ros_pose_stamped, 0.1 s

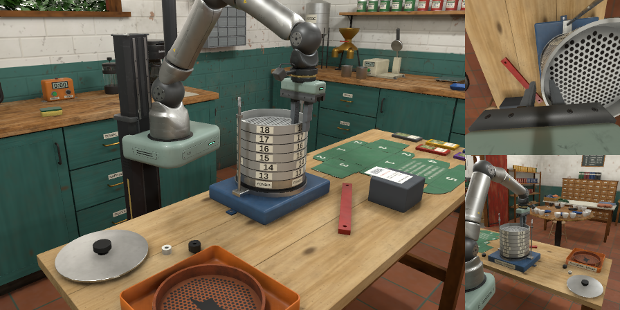R 576 -80 241, 0 0 -100, -97 25 0, 26. Base. Camera 961 -1010 512, -51 79 -34, 84 54 0
pose: {position: {x: 0.5764, y: -0.0795, z: 0.2414}, orientation: {x: 0.614, y: -0.789, z: -0.002, w: 0.001}}
gripper: {position: 0.0260}
base: {forward: 0.0000, left: 0.0000, turn_left: 0.000}

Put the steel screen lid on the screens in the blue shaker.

pose: {position: {x: 0.5760, y: -0.0798, z: 0.2417}, orientation: {x: 0.614, y: -0.790, z: -0.003, w: 0.002}}
base: {forward: 0.0000, left: -0.0002, turn_left: 0.000}
